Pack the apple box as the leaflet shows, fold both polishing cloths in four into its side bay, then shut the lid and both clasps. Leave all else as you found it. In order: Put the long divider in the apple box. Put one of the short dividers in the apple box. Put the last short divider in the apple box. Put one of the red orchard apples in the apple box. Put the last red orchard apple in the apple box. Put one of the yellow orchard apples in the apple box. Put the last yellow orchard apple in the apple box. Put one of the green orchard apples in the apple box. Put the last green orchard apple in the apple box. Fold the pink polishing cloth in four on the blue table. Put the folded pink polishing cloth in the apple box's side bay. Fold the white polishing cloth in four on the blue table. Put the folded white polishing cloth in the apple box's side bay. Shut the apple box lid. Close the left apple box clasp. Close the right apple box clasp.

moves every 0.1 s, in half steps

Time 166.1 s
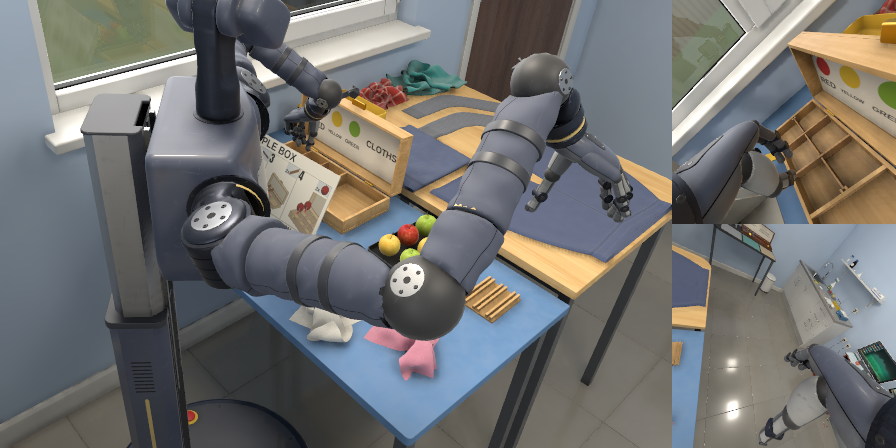C537 R596629448500600500600500509096t515488623i521606624m504606625r487607622l472604602e534622388 L496724645500600500561500421016t515469624i523438625m506438625r490460566l478461560e443635629

hold
hold
L526502478500512500500t500504500i500495500m500495500
L553502452500526500500t500512500i500487500m500487500
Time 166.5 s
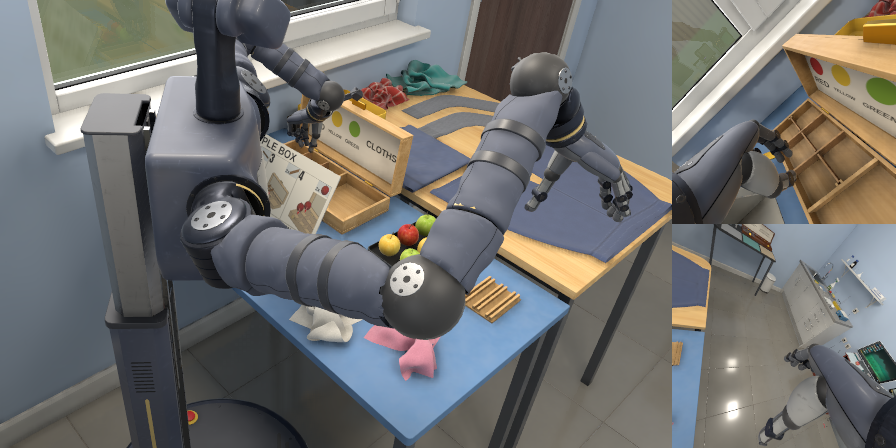C537 R596629448500600500600500509096t515488623i521606624m504606625r487607622l472604602e534622388 L499724641500600500556500417021t515471624i523435625m506435625r490460566l478461560e444636629

L564504440500530500500t500520500i500480500m500480500
L565504442500530500500t500521500i500480500m500480500
L563504442500530500500
L561504443500530500500
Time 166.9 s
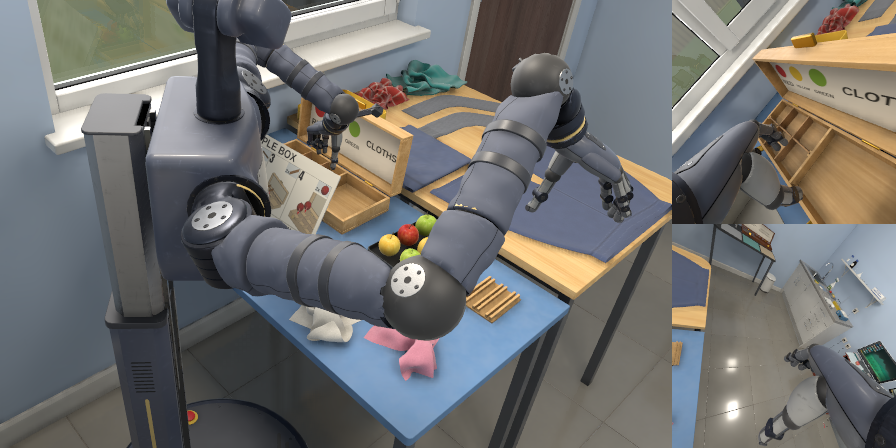C537 R596629448500600500600500509096t515488623i521606624m504606625r487607622l472604602e534622388 L513725629500600500536500407065t515493625i523413625m506413625r490460566l478461560e453643631

L561504443500530500500
L563502442500530500500
L563504442500530500500
L563504442500530500500
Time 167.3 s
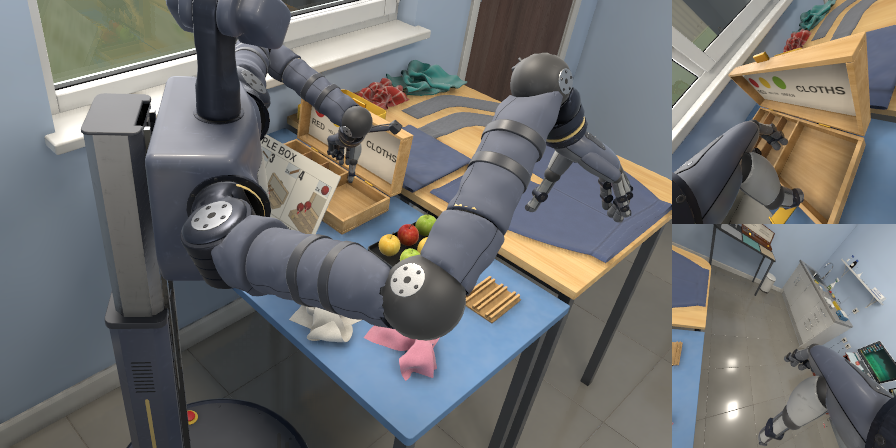C537 R596629448500600500600500509096t515488623i521606624m504606625r487607622l472604602e534622388 L525725618500600500517500401067t515495625i523413625m506413625r490460566l478461560e464652632

L561504443500530500500
L561504445499528498500e556530491
L565506448499522498500
L567510449500514500500
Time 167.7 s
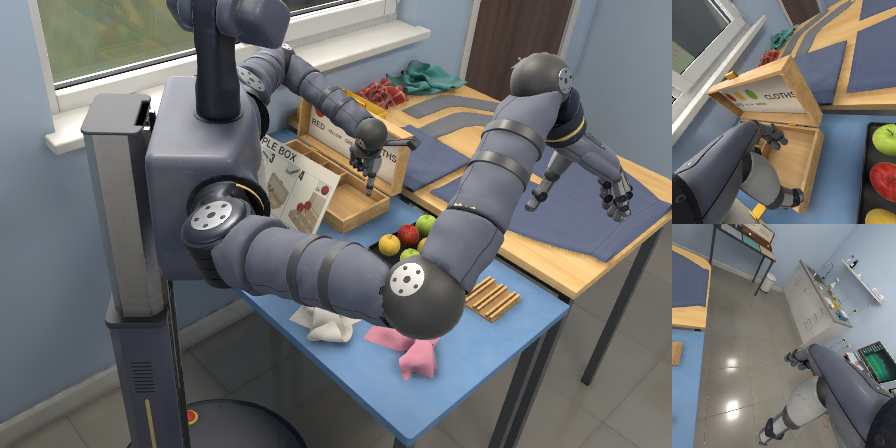C537 R596629448500600500600500509096t515488623i521606624m504606625r487607622l472604602e534622388 L540727605500600500496500400067t515495625i523413625m506413625r490460566l478461560e477660630

L570514453
L572516456
L570518457
L567520460
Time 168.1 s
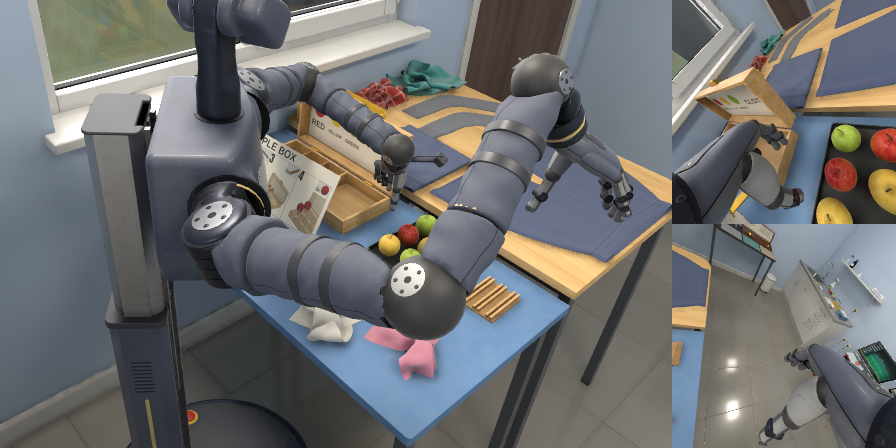C537 R596629448500600500600500509096t515488623i521606624m504606625r487607622l472604602e534622388 L555731595499600500495500400067t515495625i523413625m506413625r490460566l478461560e493669623

L557526468
L544532474
L534540482
L527540486e521514482
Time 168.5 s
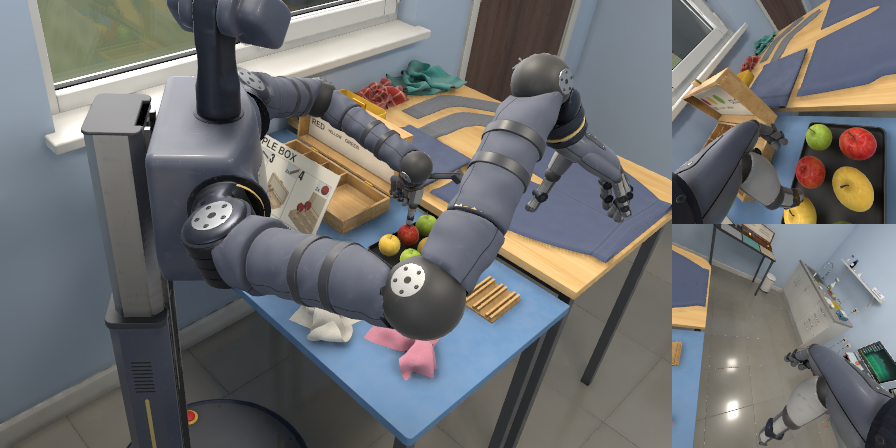C537 R596629448500600500600500509096t515488623i521606624m504606625r487607622l472604602e534622388 L565738590499600500495500400067t515495625i523413625m506413625r490460566l478461560e503675616

L514524493
L505506496
hold
hold
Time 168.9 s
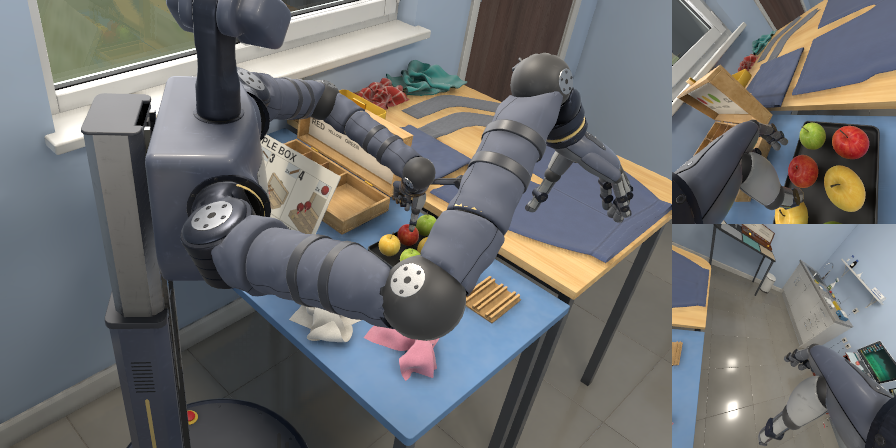C537 R596629448500600500600500509096t515488623i521606624m504606625r487607622l472604602e534622388 L566740589500600500495500400067t515495625i523413625m506413625r490460566l478461560e505676614

L498518501
L500536500
L500540500
L500532500
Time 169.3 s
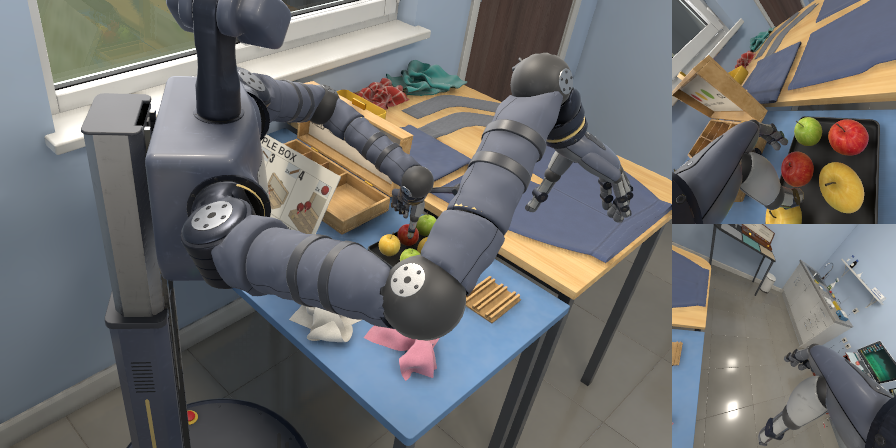C537 R596629448500600500600500509096t515488623i521606624m504606625r487607622l472604602e534622388 L566747589500600500495500400067t515495625i523413625m506413625r490460566l478461560e505678613

L500526500
L500520500
L500518500
L500516500
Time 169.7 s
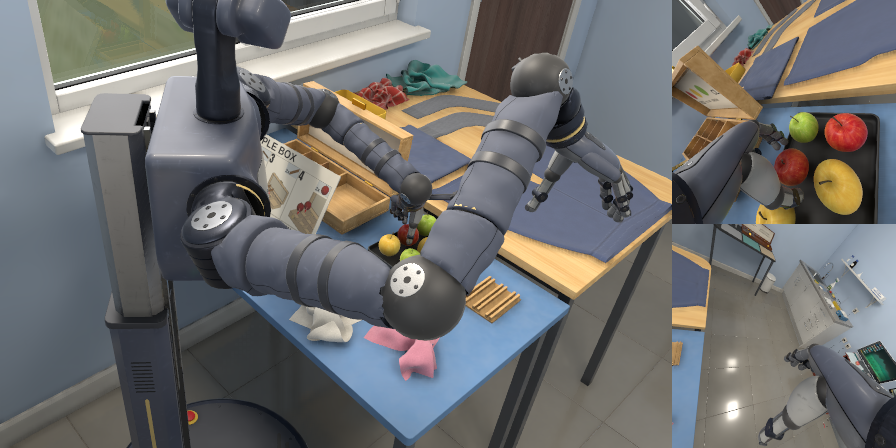C537 R596629448500600500600500509096t515488623i521606624m504606625r487607622l472604602e534622388 L566751589500600500495500400067t515495625i523413625m506413625r490460566l478461560e505680612

L500510500
hold
hold
Lt500496500i500504500m500504500
Lt500488500i500512500m500512500
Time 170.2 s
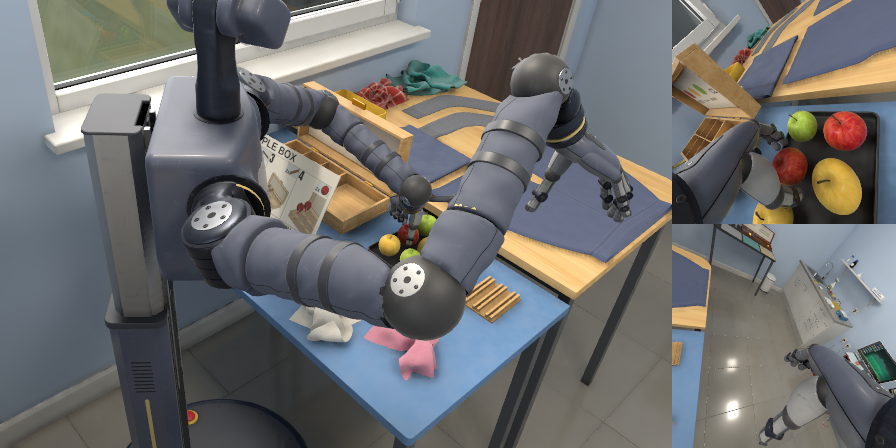C537 R596629448500600500600500509096t515488623i521606624m504606625r487607622l472604602e534622388 L566752589500600500494500400063t515492625i523415625m506415625r490460566l478461560e505681612

Li500512500m500512500
Lt500491500i500505500m500505500
Lt500501500i500501500
Lt501496500i500502500m500501500r500500499l500500499
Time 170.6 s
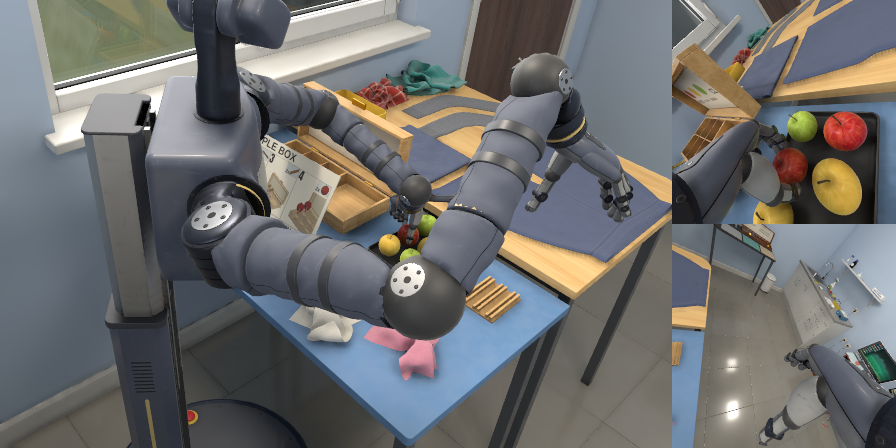C537 R596629448500600500600500509096t515488623i521606624m504606625r487607622l472604602e534622388 L566752589500600500495500400051t515488625i524421626m506422625r490460566l478461559e505681612

Lt501491499i500505499m500504499r500500497l501500497
Lt501488499m500505499
Lr500500497l501499497
Lt501488499i499507500m500507499r500500497
Lr500500497l500500498
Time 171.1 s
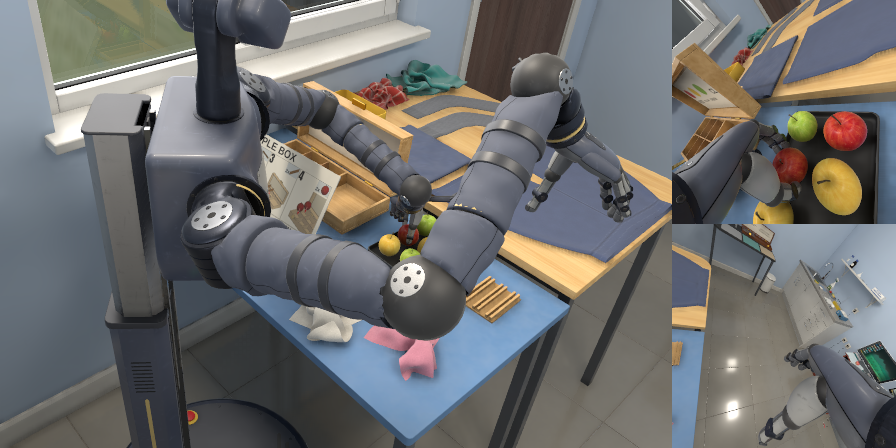C537 R596629448500600500600500509096t515488623i521606624m504606625r487607622l472604602e534622388 L566752589500600500495500400049t515486625i524422625m506423625r490460562l479460556e505681612

Lr500500497l500500498
hold
Lt500488498r500499497l500499498
hold
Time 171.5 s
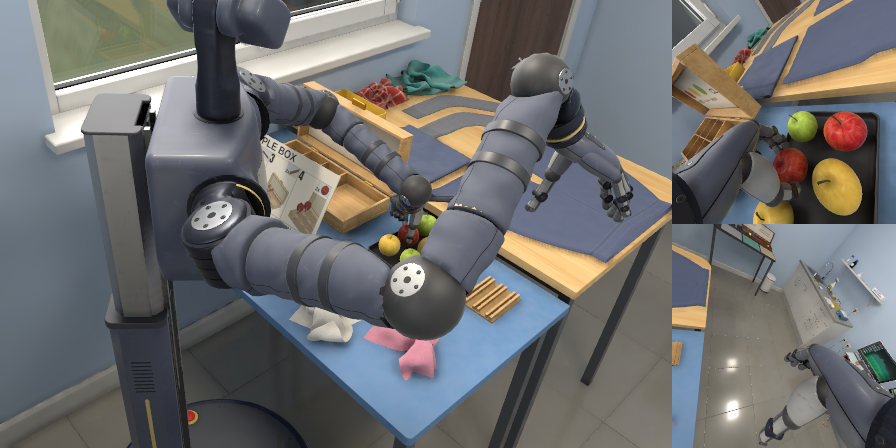C537 R596629448500600500600500509096t515488623i521606624m504606625r487607622l472604602e534622388 L566752589500600500495500400048t515486625i524422626m506423625r490460558l479459553e505681612

L499498498
L500486500r500499498l500499498
L500474500
L500466500
